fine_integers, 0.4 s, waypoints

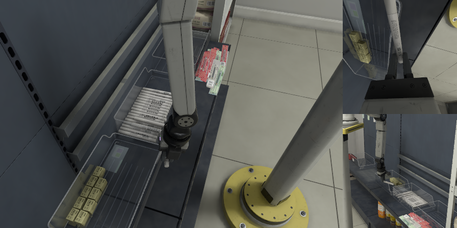R 406 -135 117, 18 -9 -98, -88 43 -20, 12. Camera 574 198 719, -31 -58 -75, -89 46 1
40608,-13460,11710,-15995,25610,-2609,1238

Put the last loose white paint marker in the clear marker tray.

37132,-21243,11700,-21682,22317,-2413,0
